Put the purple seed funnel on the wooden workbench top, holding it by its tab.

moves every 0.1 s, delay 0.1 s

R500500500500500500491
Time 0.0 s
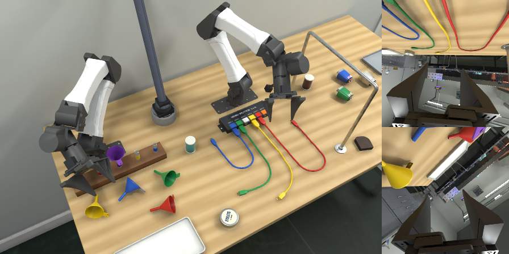C553 R436743369556550434581450530075 L580743441509565424600497509075

R498500503502500503500
R495499509505501508482
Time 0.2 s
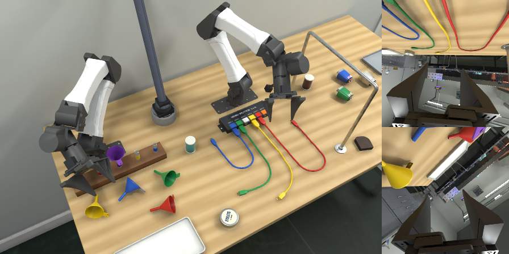C553 R436743369556550434581449530066 L580743441509565424600497509075

R492495517509501515500
R488488526514501524490
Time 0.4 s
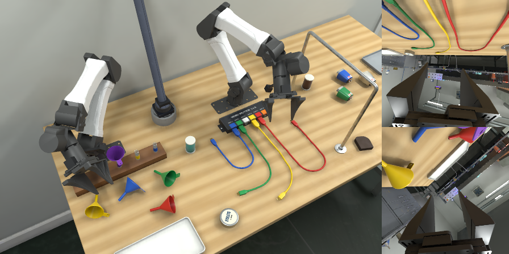C553 R436744370555553435582450529057 L580743441509565424600497509075

R488478534515500532500
R489472543516501538491
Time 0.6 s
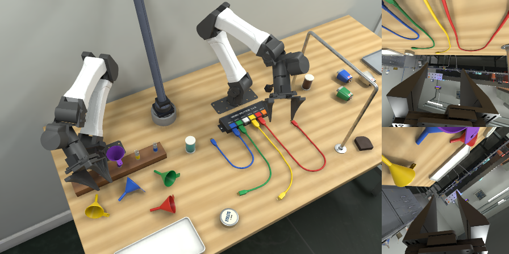C553 R437740373551559438585457529047 L580743441509565424600497509075

R493475550515500541500
R497483553513499541500
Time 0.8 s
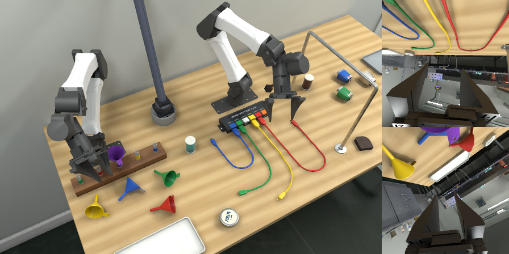C553 R438735377548566442588466533038 L580743441509565424600497509075

R498493549510498538500
R498504541508497534500
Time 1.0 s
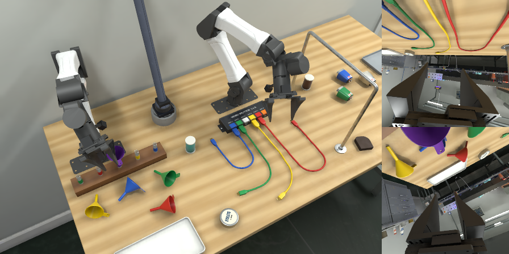C553 R443731387541577450588480542038 L580743441509565424600497509075

R495515532507499529500
R492521524505500522500
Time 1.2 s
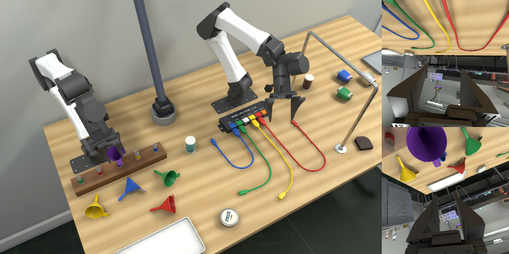C553 R444732391535582455588488546038 L580743441509565424600497509075

R491519516503501515500
R491513509
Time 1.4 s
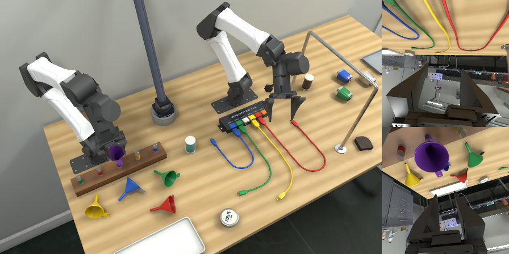C553 R444735395527587459587495548038 L580743441509565424600497509075

hold
hold
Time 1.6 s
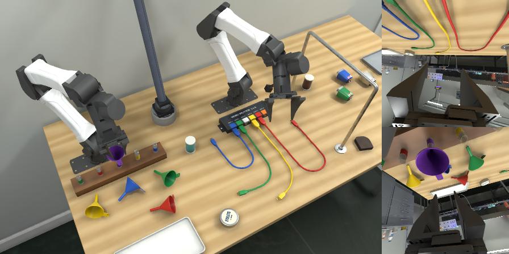C553 R443736396526588459587497549038 L580743441509565424600497509075

R493506501500504504500
hold
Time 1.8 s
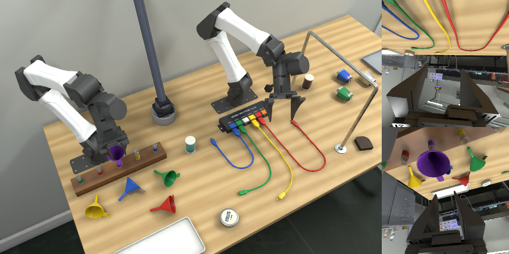C553 R443736397524588459588498548038 L580743441509565424600497509075

hold
hold
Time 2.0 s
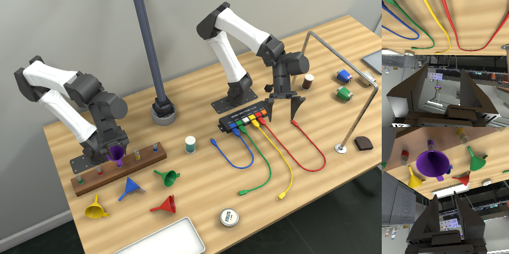C553 R443736396524588458588499548038 L580743441509565424600497509075

hold
hold
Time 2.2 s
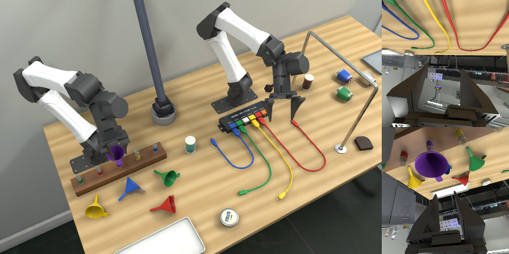C553 R443736396523588458588499547038 L580743441509565424600497509075

R497505502501501502500
R500507499499499501500
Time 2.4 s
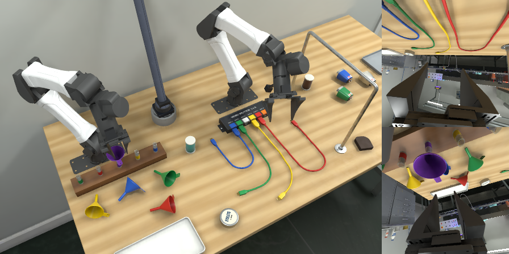C553 R443736396523588458589499546038 L580743441509565424600497509075

R503511495498496500500
R502519493497493501500
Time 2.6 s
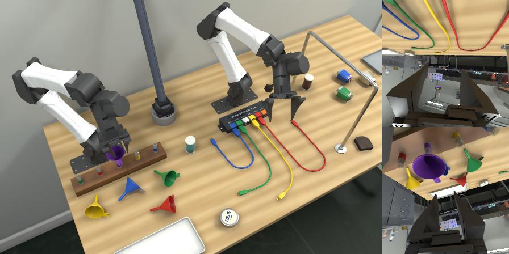C553 R442737396523588458589499546038 L580743441509565424600497509075

R502526492496490502500
R501529493496490502500
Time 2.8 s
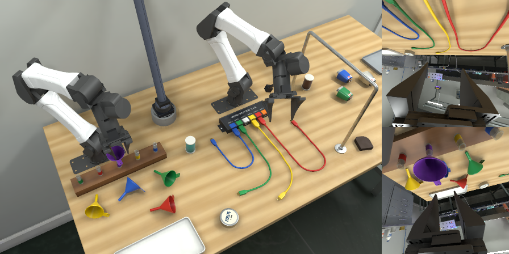C553 R442740395522588458588501548038 L580743441509565424600497509075

R500528496497491502500
R500525499
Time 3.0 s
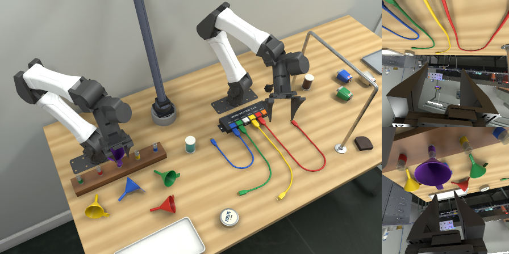C553 R442744395522588458586503551038 L580743441509565424600497509075

R500520500499496501500
R501514501
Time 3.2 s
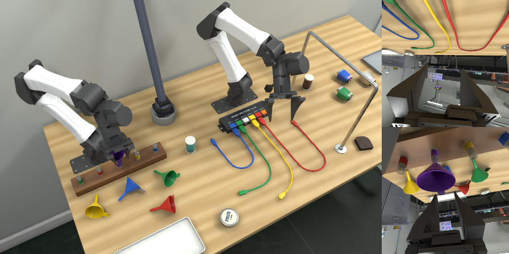C553 R441746395522588458585504553038 L580743441509565424600497509075

hold
hold
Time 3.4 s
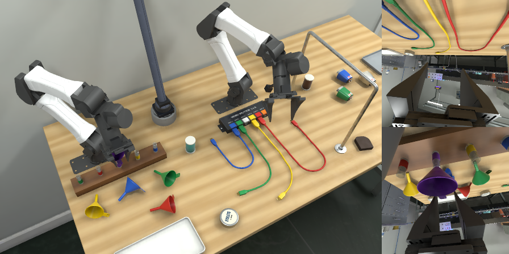C553 R441748395521588458584505553038 L580743441509565424600497509075

R503503500500499499462
hold
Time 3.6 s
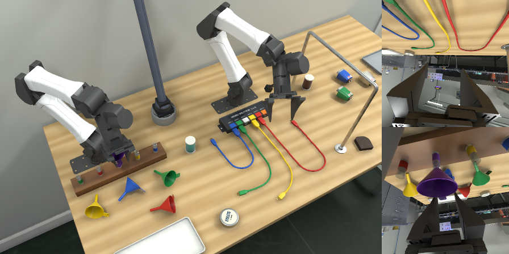C553 R441748395522588458584505553038 L580743441509565424600497509075

R502503500500499499500
hold
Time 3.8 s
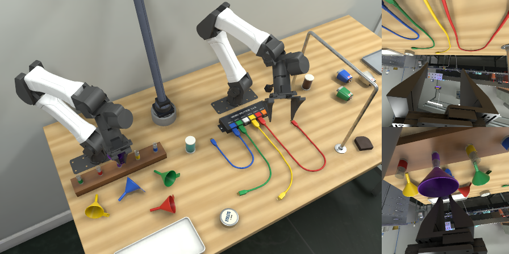C553 R441748395522588458584505553014 L580743441509565424600497509075

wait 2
R499494502501499501500
R496486504502499502500
R496477505503499503500
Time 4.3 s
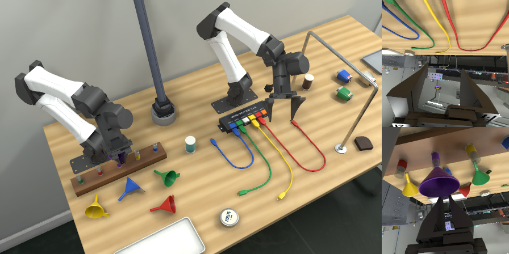C553 R441748395522588458585505553014 L580743441509565424600497509075

R497468505
R499464505502499501500
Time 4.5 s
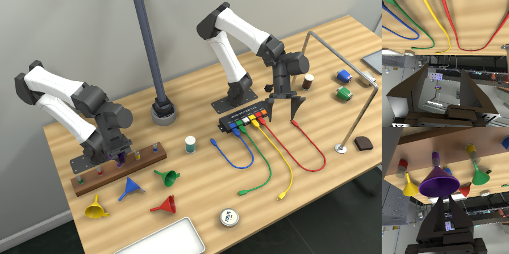C553 R441746395521588458584505553014 L580743441509565424600497509075

R503465507504500500500
R516466510508500497500
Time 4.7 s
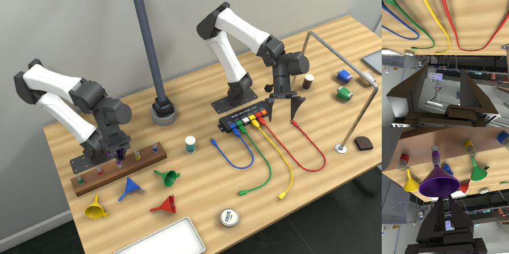C553 R441742395521588458584505553014 L580743441509565424600497509075

R534467512513501493500
R561471511520501488500
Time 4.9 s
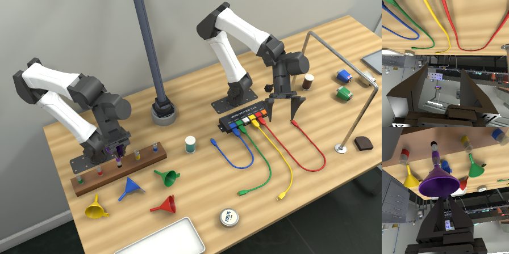C553 R442737396522589459584504554014 L580743441509565424600497509075

R585477510526500483500
R598486510533500481500
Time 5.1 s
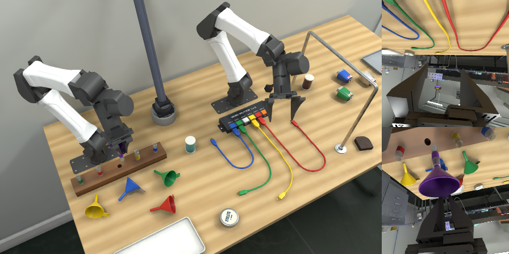C553 R448733397524591465584499554014 L580743441509565424600497509075

R606493509537500479500
R607500508540500478500
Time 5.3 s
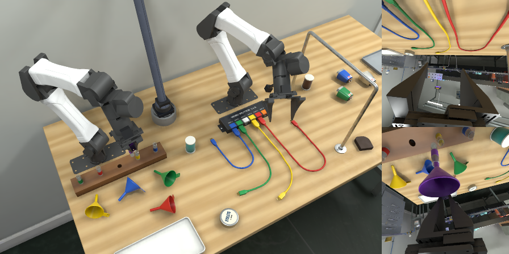C553 R459731398528593477584488553014 L580743441509565424600497509075

R605503509542500477500
R602507508543500477500
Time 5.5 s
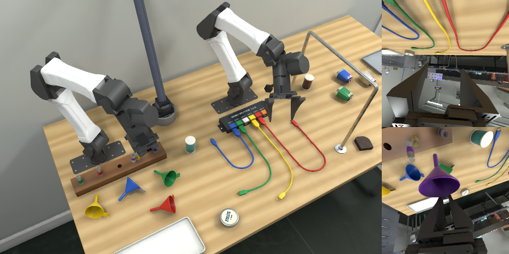C553 R471733398532594492583475549014 L580743441509565424600497509075

R600510507543500477500
R598516505543499478500
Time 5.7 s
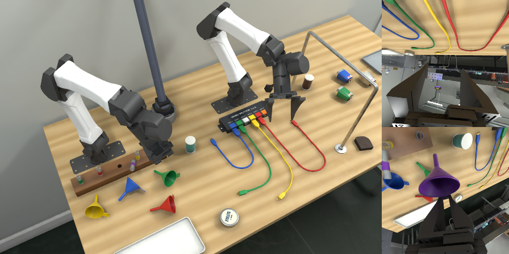C553 R483735399538592509582462543014 L580743441509565424600497509075

R596521505541499479500
R591529505537498480500
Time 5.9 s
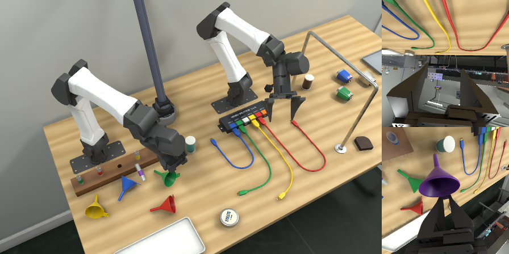C553 R494739400543587525579450535014 L580743441509565424600497509075

R582537505533499483500
R562547506527499488500
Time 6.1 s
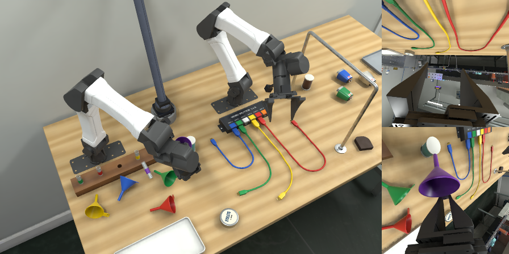C553 R502742400547581535577443529014 L580743441509565424600497509075

R542553507521500493500
R525548508514500497500
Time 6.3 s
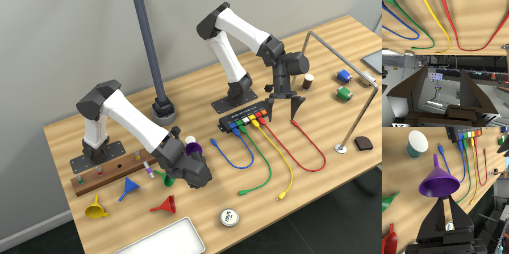C553 R511749401550574546575437521014 L580743441509565424600497509075

R513539508509500499500
R505527508
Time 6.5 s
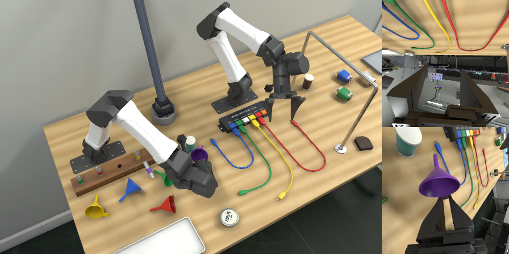C553 R515758401551569552574434515014 L580743441509565424600497509075

hold
hold
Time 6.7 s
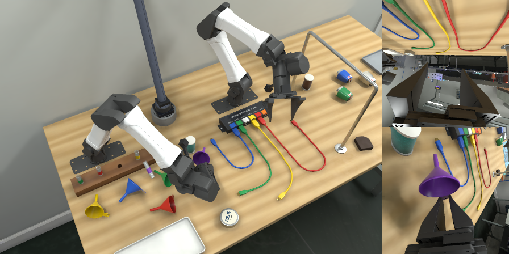C553 R516761402550568553574434515014 L580743441509565424600497509075

hold
hold
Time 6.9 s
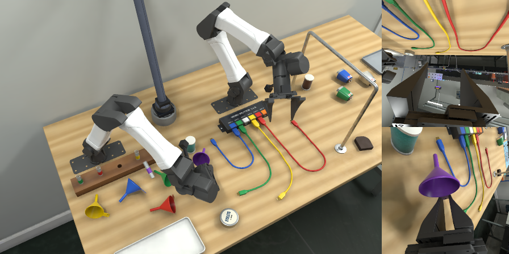C553 R516762402551568552574434514014 L580743441509565424600497509075

hold
hold
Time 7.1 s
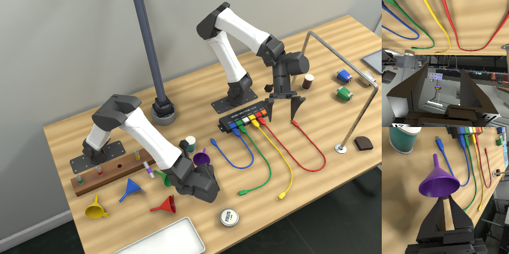C553 R516762402551568552573433515014 L580743441509565424600497509075

R501508504503500500500
R502511502501500500500
R502517501500501500500
R501524500498502502500
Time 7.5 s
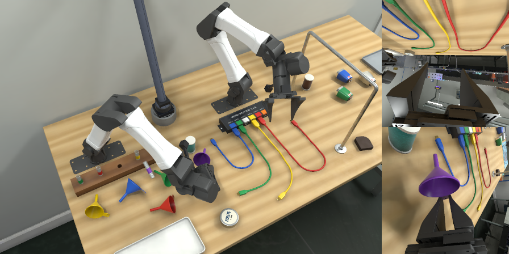C553 R517762402552568552573433515014 L580743441509565424600497509075

R500529501
R499531501
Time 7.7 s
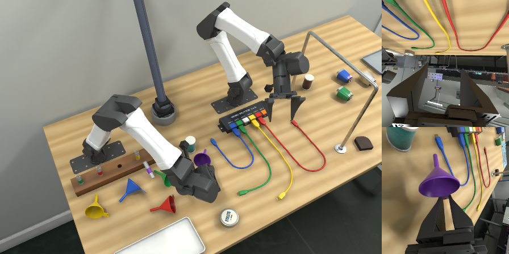C553 R517763401553568551572432515014 L580743441509565424600497509075

R498531501
R498529501
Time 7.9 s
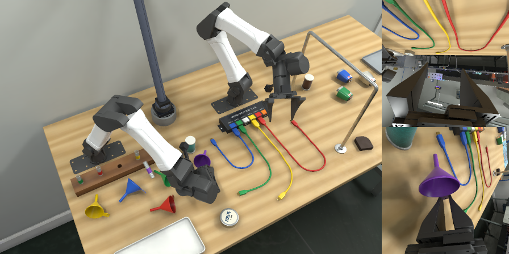C553 R517765401553568551572433515014 L580743441509565424600497509075

R498525502500501503500
R498522503
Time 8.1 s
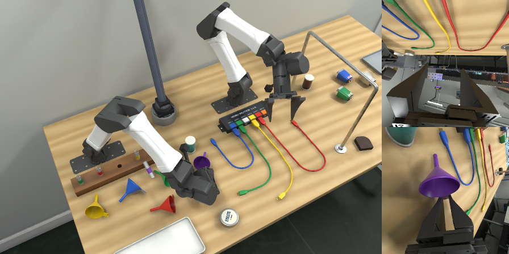C553 R516768402552569551573433515014 L580743441509565424600497509075

hold
hold
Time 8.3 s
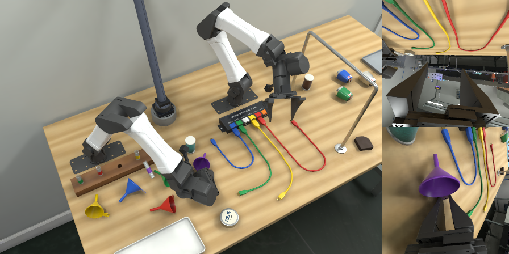C553 R516770402552569551573433515014 L580743441509565424600497509075

hold
R498513502500501504500
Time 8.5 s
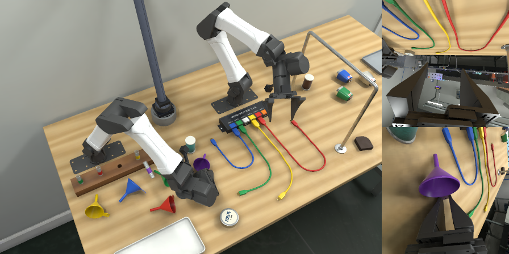C553 R517770402553568550573433515014 L580743441509565424600497509075

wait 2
R503507502500501503513
R508501501
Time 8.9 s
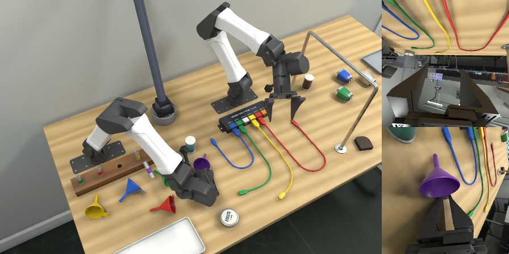C553 R517770402554567551572432514022 L580743441509565424600497509075

R505502501
R502504500499500505500
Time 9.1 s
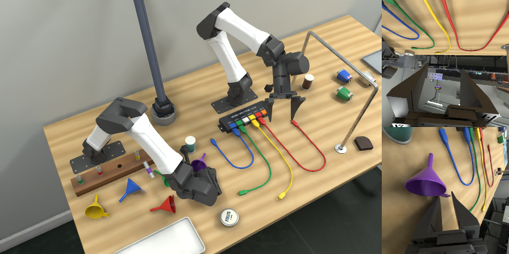C553 R518769402554567551572432514027 L580743441509565424600497509075

R497502497500499504500
R491499492501498503500
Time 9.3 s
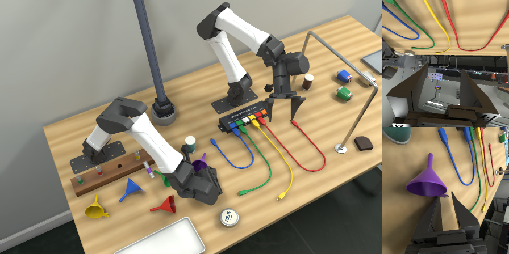C553 R518769402553568551572433515027 L580743441509565424600497509075

R483491488500499506500
R478479485497499509500
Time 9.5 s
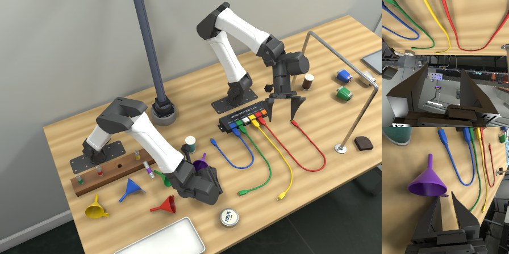C553 R518769401552568551573433515027 L580743441509565424600497509075

R476463485493498514500
R477448487489497517524
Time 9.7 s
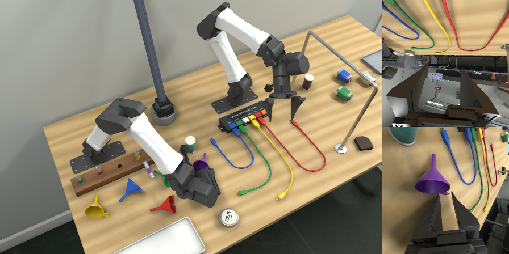C553 R515768399549571551576437514027 L580743441509565424600497509075

R481437487486496516500
R485433484485496512535
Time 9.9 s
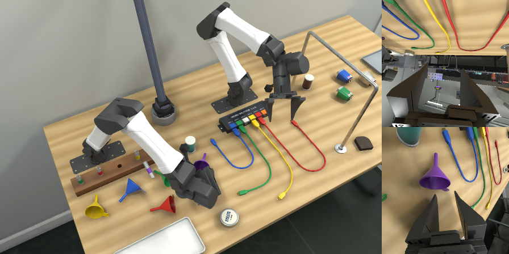C553 R514761397544576548580442518051 L580743441509565424600497509075

R487443483487498507500
R489460485491499504500
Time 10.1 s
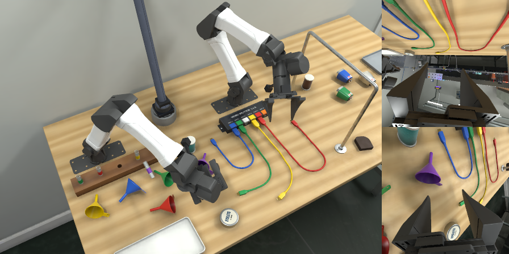C553 R514752394543580543580445522075 L580743441509565424600497509075

R489476490
hold
